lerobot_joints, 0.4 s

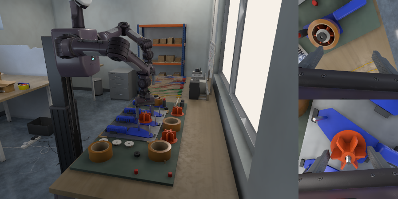R joints 92 21 -119 95 -62 -1 50, 451 -82 60, 0 0 -100, -92 -38 0, 84. L joints 126 55 -140 112 -65 11 -171, 440 300 178, 0 -1 -100, -74 67 0, 110. Torso joints 802. Base. Camera 570 -1209 551, -8 94 -32, 100 8 -1
{"right_j1.pos": 91.5, "right_j2.pos": 21.4, "right_j3.pos": -118.6, "right_j4.pos": 94.9, "right_j5.pos": -61.9, "right_j6.pos": -1.2, "right_j7.pos": 50.3, "right_grip.pos": 77, "left_j1.pos": 126.0, "left_j2.pos": 55.2, "left_j3.pos": -139.9, "left_j4.pos": 112.1, "left_j5.pos": -64.7, "left_j6.pos": 11.2, "left_j7.pos": -171.4, "left_grip.pos": 100, "t1.pos": 801.6, "forward.pos": 0.0, "left.pos": 0.0, "turn_left.pos": 0.0}

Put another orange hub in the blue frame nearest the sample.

{"right_j1.pos": 95.7, "right_j2.pos": 22.6, "right_j3.pos": -117.4, "right_j4.pos": 98.3, "right_j5.pos": -64.3, "right_j6.pos": 1.3, "right_j7.pos": 52.3, "right_grip.pos": 77, "left_j1.pos": 126.1, "left_j2.pos": 55.2, "left_j3.pos": -140.0, "left_j4.pos": 112.2, "left_j5.pos": -64.7, "left_j6.pos": 11.3, "left_j7.pos": -171.4, "left_grip.pos": 100, "t1.pos": 801.3, "forward.pos": 0.0, "left.pos": 0.0, "turn_left.pos": 0.0}
